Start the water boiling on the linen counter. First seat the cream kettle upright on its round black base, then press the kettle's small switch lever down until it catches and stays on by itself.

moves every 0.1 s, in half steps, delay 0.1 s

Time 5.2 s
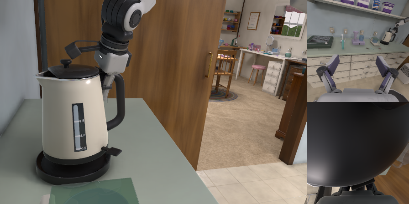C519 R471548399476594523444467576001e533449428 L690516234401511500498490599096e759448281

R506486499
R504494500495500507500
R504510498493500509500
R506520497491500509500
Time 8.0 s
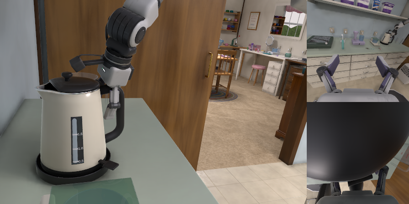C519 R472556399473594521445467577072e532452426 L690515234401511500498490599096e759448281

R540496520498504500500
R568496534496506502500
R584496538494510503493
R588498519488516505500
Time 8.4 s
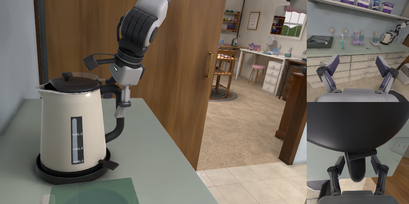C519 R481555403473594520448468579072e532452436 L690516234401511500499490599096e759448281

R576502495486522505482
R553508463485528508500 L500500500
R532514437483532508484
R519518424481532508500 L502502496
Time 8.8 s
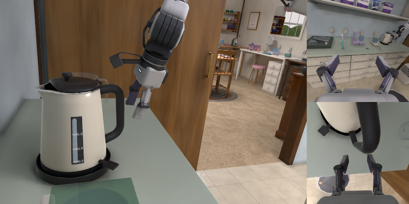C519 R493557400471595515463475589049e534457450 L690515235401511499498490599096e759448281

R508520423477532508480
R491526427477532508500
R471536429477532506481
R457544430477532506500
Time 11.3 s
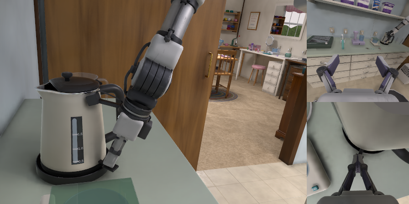C519 R483579371464593502506500600000e535461397 L690516234401511500498490599096e759448281

hold
hold
hold
R506484501
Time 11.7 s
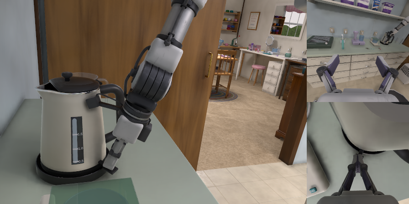C519 R482580371464593502506500600000e535463397 L690516234401511500498490599096e759448281

R510462499500500500514
R518430494
R531412491500500500540
R549404483500500500538
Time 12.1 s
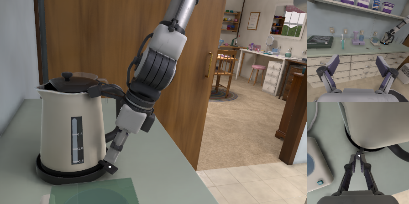C519 R484571370464593502505500600019e535457400 L690516234401511500499490599096e759448281

R558408478500500500540
R562412474500502500533
R558420474502502498533
R546438481502500498500
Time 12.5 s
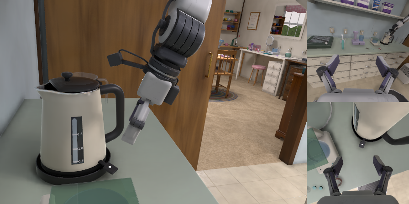C519 R495553365463593502506501600087e538441406 L690515234401511500499490599096e759448281

R531458489
R518478496
hold
hold
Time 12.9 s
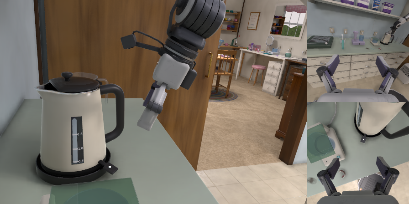C519 R501546362464593502506500600096e541434407 L690516234401511500499490599096e759448281

hold
hold
hold
hold
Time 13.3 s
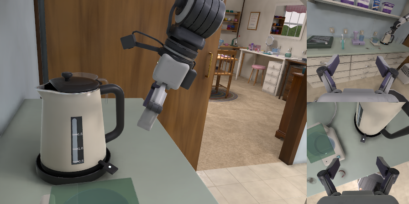C519 R501546362464593502506500600096e541434407 L690516234401511500498490599096e759448281

hold
hold
hold
hold
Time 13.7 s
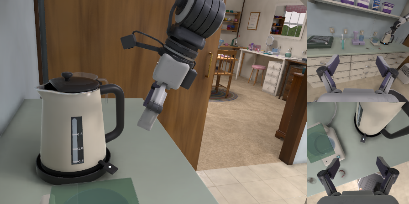C519 R501546362464593502506500600096e541434407 L690516234401511500498490599096e759448281

hold
hold
hold
hold
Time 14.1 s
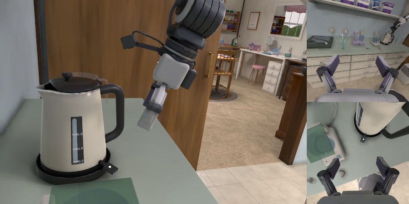C519 R501546362464593502506500600096e541434407 L690516234401511500498490599096e759448281

done
